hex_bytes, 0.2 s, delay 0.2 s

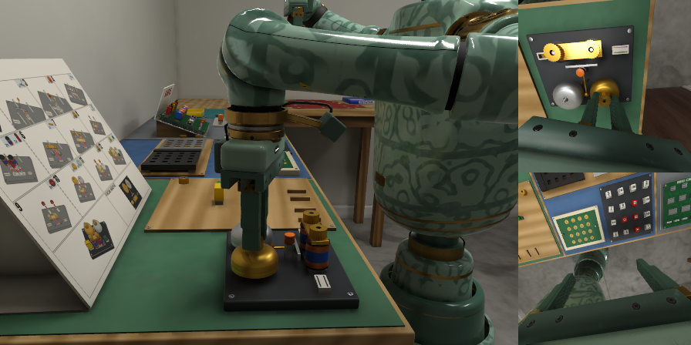R 91 -37 1144, 0 100 0, -6 0 100, 110. L -2 205 457, 0 100 0, -25 0 -97, 21. Base. Camera 266, 0 27 96, 100 -1 0

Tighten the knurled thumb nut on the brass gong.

800800800800800800000800801807800802D40DAF800800800
